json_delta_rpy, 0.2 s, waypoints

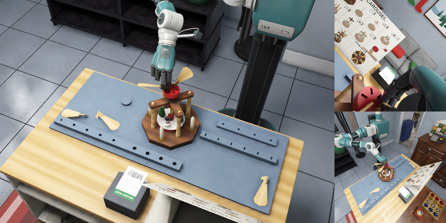R 493 -276 1041, 24 1 -97, 93 28 23, 0, tips 15 39 124, 24 52 125, 7 53 125, -10 43 56, -22 42 51. Base. Camera 1282 65 1948, -58 -25 -78, -40 92 1

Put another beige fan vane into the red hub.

{"arm": {"position": {"x": -5.3, "y": 0.3, "z": 2.4}, "rotation": {"roll": 0.2, "pitch": -0.7, "yaw": -17.0}, "thumb": {"thumb_x": 3.3, "thumb_y": 18.3, "thumb_z": -7.1}, "index": {"index_x": -2.7, "index_y": -10.0, "index_z": -4.2}, "middle": {"middle_x": -1.9, "middle_y": -9.5, "middle_z": -4.9}, "ring": {"ring_x": -0.2, "ring_y": -0.2, "ring_z": 0.0}, "little": {"little_x": 0.7, "little_y": -0.9, "little_z": 0.8}}, "base": {"forward": -0.1, "left": -0.1, "turn_left": 0.0}}
